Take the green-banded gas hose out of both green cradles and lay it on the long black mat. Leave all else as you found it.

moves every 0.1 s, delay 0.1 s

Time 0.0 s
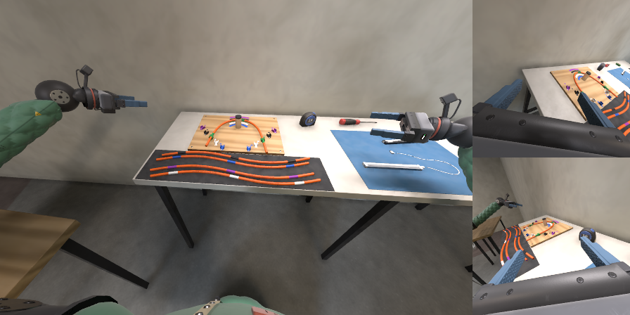C542 R612567372415516550551496586110e672627239 L402563404563536569576489436110e310587262

R500499499 L500499499
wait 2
Re499499501 Le501500502
hold
Re497497500 Le502498501
Re496496499 L500499498e502498500
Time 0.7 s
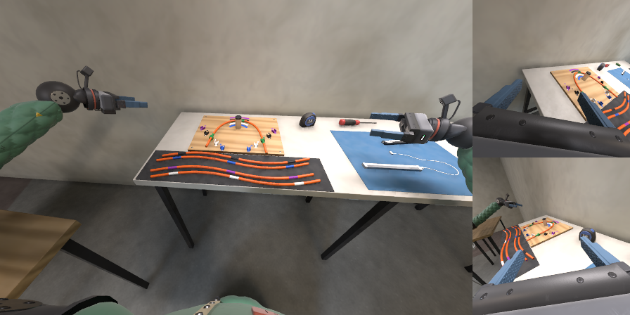C542 R612568372415516550551497586110e672627239 L402565403563536569576489436110e311587262

R500499499e496495498 Le502496500
Re496496498 Le502497500
Re496494498 Le502496500
Re496493498 L500499499e502495500
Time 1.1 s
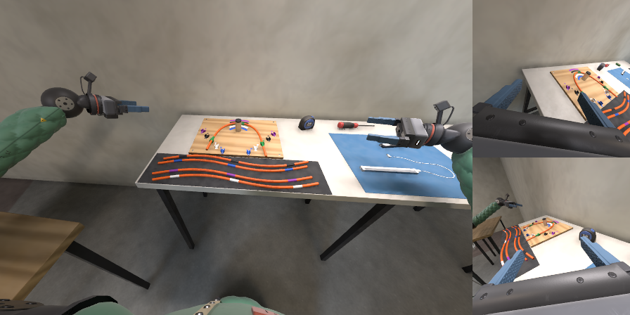C542 R612572372415516550551496586110e670630237 L402569403563536569576489436110e311590261

Re495493497 Le502494499
Re494492497 Le503494499
Re494491496 Le503493499
Re494491496 Le503492498
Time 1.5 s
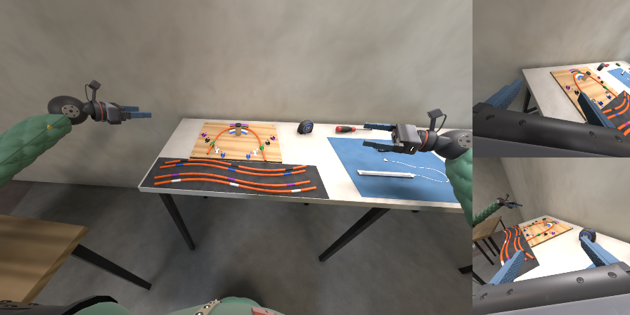C542 R612580371415516550551496586110e668633235 L402576403563536569576489436110e312594259

R501500499e493490496 Le503492498
Re493489496 Le504492498
Re493489496 Le504491498
Re493489496 Le504491498
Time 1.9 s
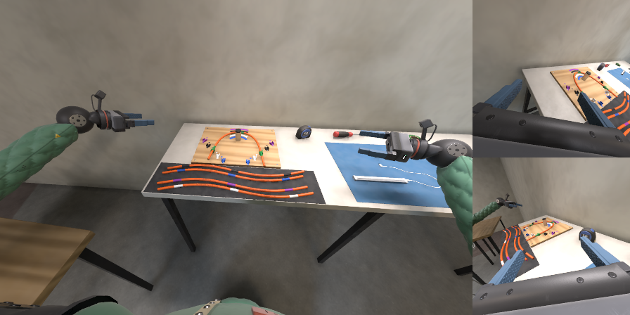C542 R612587372415516550551496586110e665637233 L402583403563536569576489436110e313598257

Re493488496 Le504491498
Re493487496 Le505491498
Re492487496 Le505491498
Re492487496 Le505490498
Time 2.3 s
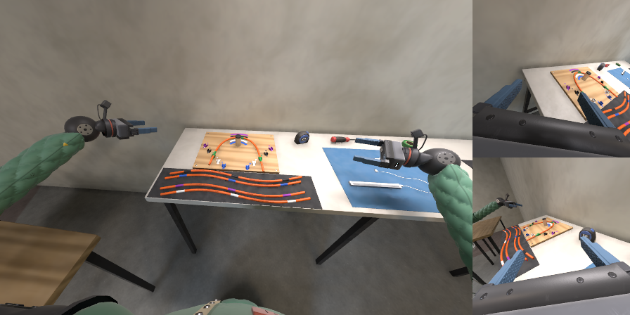C542 R612597371415516550551496586110e661641229 L402593403563536569576489436110e315603255

Re492487497 Le505490498
Re492487497 Le505491498
Re493486497 Le505491499
R500499499e493486497 Le505491499
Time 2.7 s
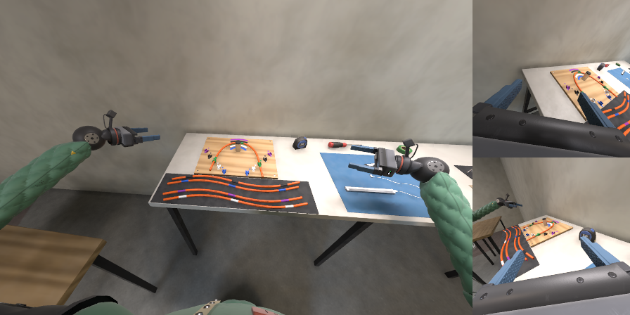C542 R613605371415516550551496586110e659645227 L402601403563536569576489436110e316607253

Re493486498 Le506491499
Re492486498 Le506491499
Re492486498 Le506490499
Re492485498 Le506490499
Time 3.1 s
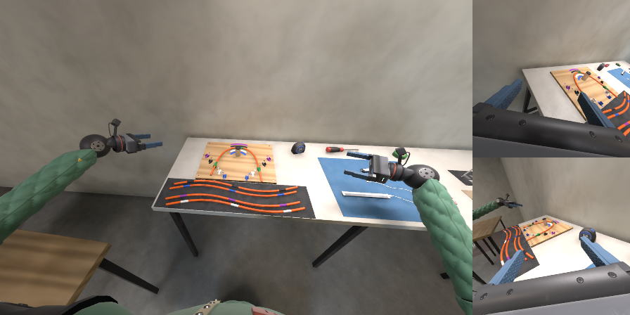C542 R612614371415516550550496586110e656648225 L402610403563536569576489436110e318612251

Re493485498 Le507491499
Re493485499 Le507491499
Re493486499 Le506491499
Re493485499 Le507491499
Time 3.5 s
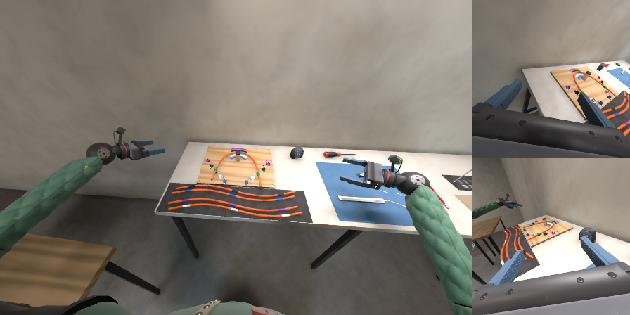C542 R612624371415516550550496586110e653651223 L402620403563536569576489436110e320617250

Re493485499 Le507491499
Re492485499 Le507491499
R500499499e492485500 Le507491499
Re493484500 Le508491499
